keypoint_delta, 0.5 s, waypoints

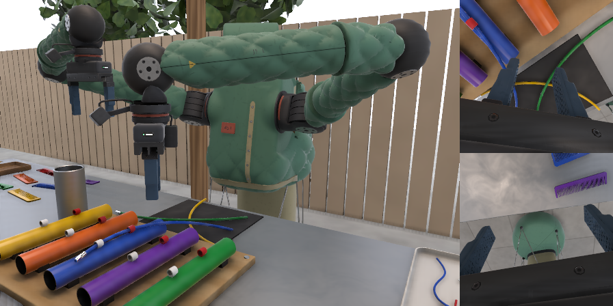R -346 74 885, 0 100 0, -88 0 47, 110. L -138 189 604, -1 100 0, -13 0 99, 42. Camera 1127, 0 20 98, 100 0 0

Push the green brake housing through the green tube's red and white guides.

R500500500500500500500500500 L502514549530500498472500504
